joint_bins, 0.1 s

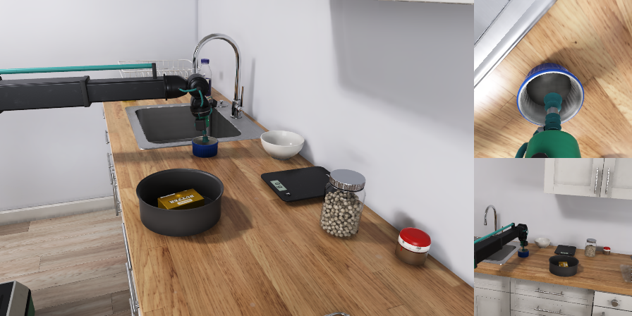R joints 9 93 229 208 0 -84 -71, 981 -153 955, 14 -3 -99, 87 -48 14, 40. Torso joints 604. Camera 642 -1285 1420, 34 85 -41, 93 -36 4

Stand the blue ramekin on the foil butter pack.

128 128 128 128 128 128 128 255 128
